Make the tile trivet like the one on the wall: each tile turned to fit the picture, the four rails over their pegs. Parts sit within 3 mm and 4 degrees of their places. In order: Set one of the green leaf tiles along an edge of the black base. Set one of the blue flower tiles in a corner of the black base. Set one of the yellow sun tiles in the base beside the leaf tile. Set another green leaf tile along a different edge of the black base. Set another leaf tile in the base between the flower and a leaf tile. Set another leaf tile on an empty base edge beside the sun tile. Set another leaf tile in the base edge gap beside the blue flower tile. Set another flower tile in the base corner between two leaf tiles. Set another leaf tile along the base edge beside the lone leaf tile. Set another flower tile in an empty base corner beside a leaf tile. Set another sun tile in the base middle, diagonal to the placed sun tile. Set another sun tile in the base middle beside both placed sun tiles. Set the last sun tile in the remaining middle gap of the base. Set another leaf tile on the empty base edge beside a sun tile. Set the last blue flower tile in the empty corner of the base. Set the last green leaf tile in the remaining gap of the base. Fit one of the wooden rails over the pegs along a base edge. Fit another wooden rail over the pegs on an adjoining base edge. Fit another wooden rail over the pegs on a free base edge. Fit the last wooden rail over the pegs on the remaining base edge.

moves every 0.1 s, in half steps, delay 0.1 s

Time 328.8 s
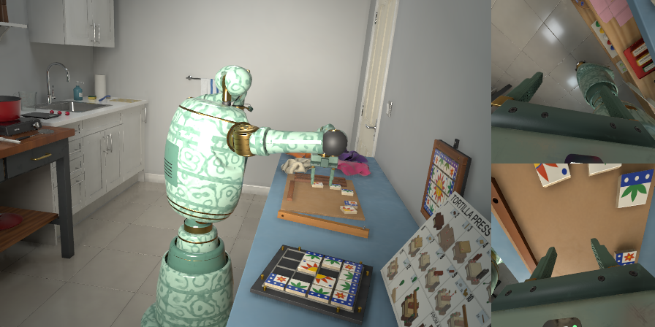C515 R589627656500600499599500489066e580566584 L492604763499600500545500411110e429571790

R508510599501496499500
R507510587501494499500
R506510568501494499500
R505510555
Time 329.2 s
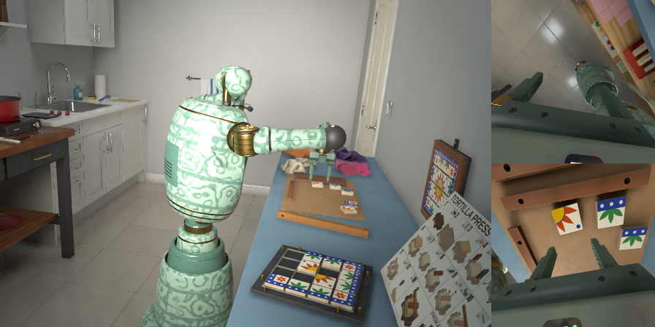C515 R590629677500600499600500492066e583566605 L492604763499600500545500411110e429571791

R505508537503498500500
R502504520
R501500510501498499500
hold
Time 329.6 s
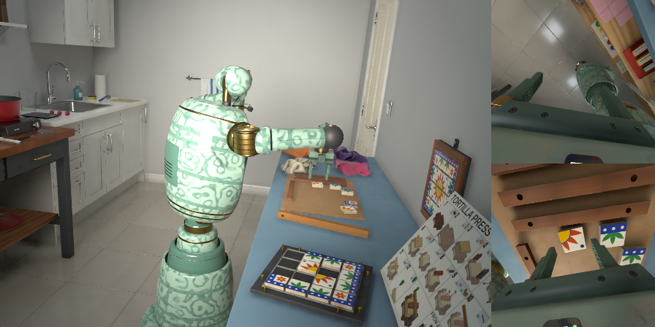C515 R591631686499600500600501494066e583568614 L492604763499600500545500411110e429571791

hold
hold
hold
hold
R499512499
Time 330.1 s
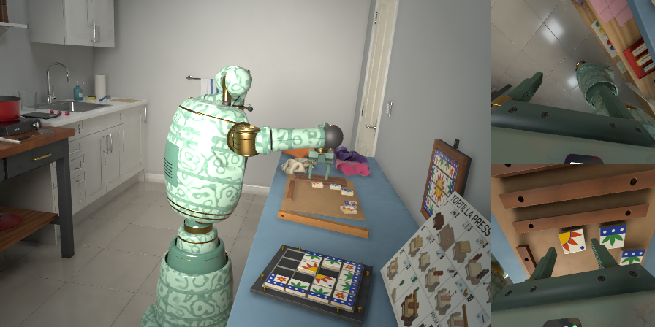C515 R591631686500600500600500495066e583568614 L492604763499600500545500411110e429571791

R499522499
R499526499
R499524499501500501500
R499516499
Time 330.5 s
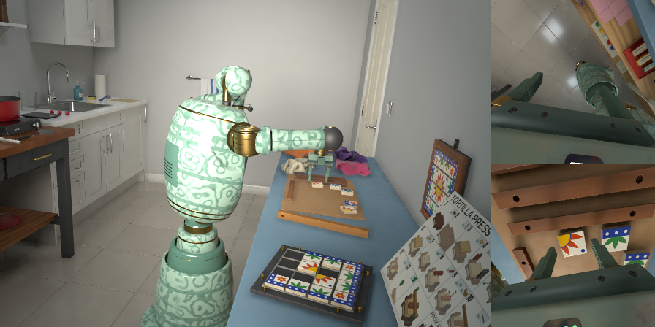C515 R591635686500600500600500495066e584570614 L492604763499600500545500411110e429571791

R499510499
hold
hold
R500498500500500500477
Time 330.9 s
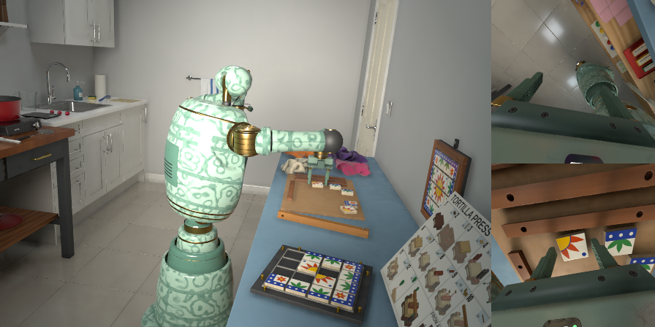C515 R591638686499600501600501495066e584572614 L492604763499600500545500411110e429571791

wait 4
R499498499500500500490
hold
hold
R500486500
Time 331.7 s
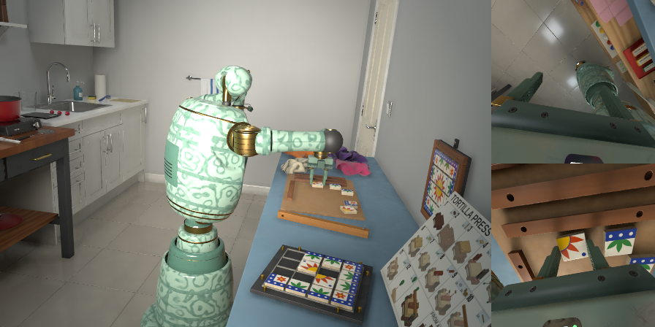C515 R591638686499600501600501495049e584572614 L492604763499600500545500411110e429571791

R500474497500502500500
R499468487500506500500
R497468473500512500500
R497470450500518500500
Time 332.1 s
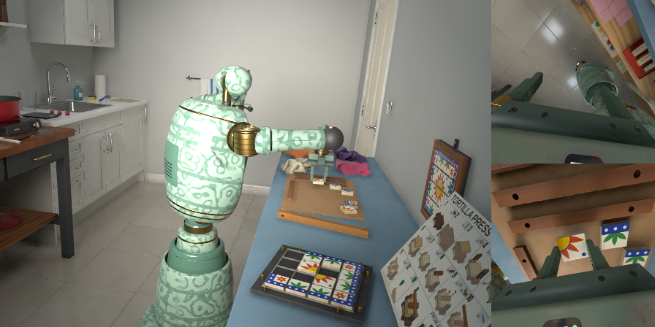C515 R591632683499600501599501490049e584568611 L492604763499600500545500411110e429571791

R498476431500522500500
R494480412500524500500
R493486399499526501500
R492492395499526501500
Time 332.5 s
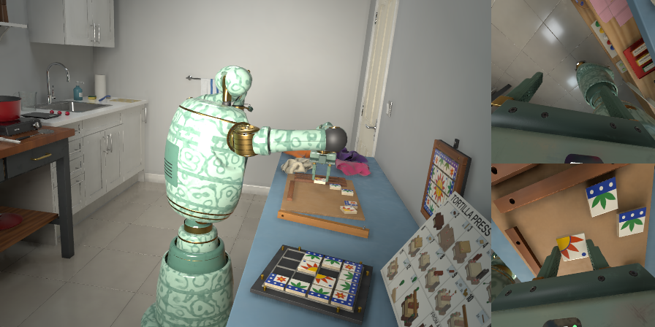C515 R590627665500600501596501472049e582567592 L492604763499600500545500411110e429571790

R492496395499524501500
R490498394499524501500
R488500394499526501500
R486500395497526500500
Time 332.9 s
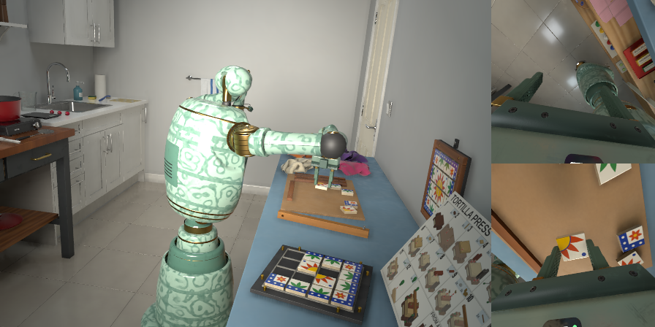C515 R589627645499600501590501456049e577567575 L492604763499600500545500411110e429571790

R486500395497524500500
R486500395499524501500
R485500393500526500500
R483500395500526500500
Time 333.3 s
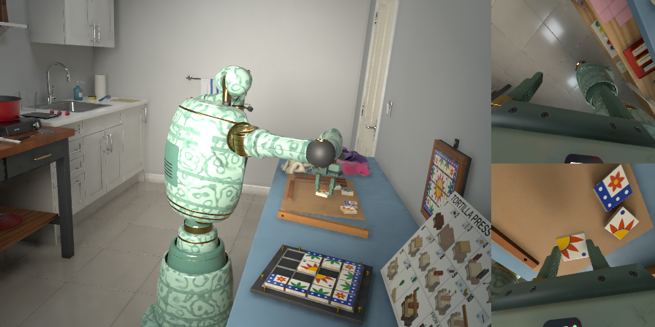C515 R586627622500600501580501440049e564570555 L492604763499600500545500411110e429571790

R482500396497526500500
R482498396497524500500
R482498396499524501500
R479500396499526501500
